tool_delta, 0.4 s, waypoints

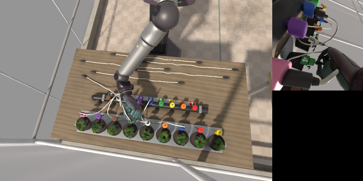R -86 788 95, -33 30 -89, 90 -19 -39, 0, tips 10 40 104, 18 59 108, 6 46 63, -10 43 56, -22 42 51. Base. Camera 909, -7 95 32, 100 7 0

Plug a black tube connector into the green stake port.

R515495502482505494500t513526478i507470475m500500500r500500500l501499500 B500500500
